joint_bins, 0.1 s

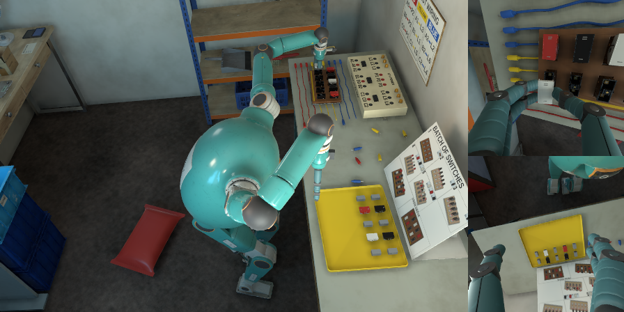R joints 9 139 67 105 -35 104 152, 320 -190 1153, 0 0 -100, 0 100 0, 126, tips 0 -75 146, 12 74 147, -12 74 147. L joints 137 130 -113 79 -100 86 -107, 295 771 901, -4 30 -95, 11 -95 -30, 17, tips 0 16 144, 12 -17 146, -12 -17 146. Torso joints 367. Base. Camera 315 -1017 2188, -20 64 -74, 98 17 -12

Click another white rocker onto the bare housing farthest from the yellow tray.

128 128 128 128 128 128 128 255 128 128 128 128 128 128 128 128 128 127 128 126 128 129 125 128 4 128 128 128 128 128 128 128 128 128 128 128 128 128
